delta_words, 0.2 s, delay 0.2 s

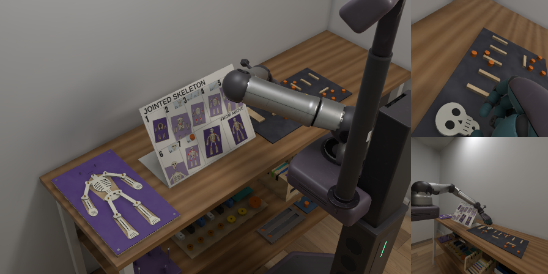R 245 1308 1716, -16 97 19, 76 0 65, 9, tips 18 30 106, 18 64 108, 6 43 74, -10 41 66, -21 39 60. Base. Camera 1364, 0 66 75, 100 0 0

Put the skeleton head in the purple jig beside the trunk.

R right 1 down 6 away 4 open 15t499490500i499509499m500500500r500500500l499500499
